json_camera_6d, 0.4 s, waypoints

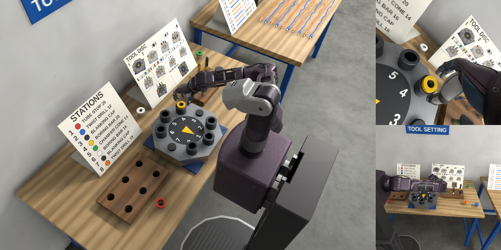R -27 -115 1461, -1 61 79, -83 -44 33, 52, tips 12 7 104, 21 72 105, 4 71 105, -9 36 48, -19 35 44. Base. Camera 1997, 1 -61 -79
{"arm": {"position": [-0.027, -0.115, 1.461], "rotation": [-0.556, 0.654, -0.514, -0.831, -0.444, 0.334], "gripper": 0.052, "thumb": [0.012, 0.007, 0.104], "index": [0.021, 0.072, 0.105], "middle": [0.004, 0.071, 0.105], "ring": [-0.009, 0.036, 0.048], "little": [-0.019, 0.035, 0.044]}, "base": [0.000, 0.000, 0.000]}

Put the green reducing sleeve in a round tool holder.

{"arm": {"position": [0.106, -0.171, 1.494], "rotation": [-0.852, 0.410, -0.325, -0.523, -0.675, 0.521], "gripper": 0.061, "thumb": [0.012, 0.003, 0.104], "index": [0.020, 0.076, 0.105], "middle": [0.005, 0.076, 0.105], "ring": [-0.009, 0.034, 0.054], "little": [-0.018, 0.033, 0.048]}, "base": [0.000, 0.000, 0.000]}
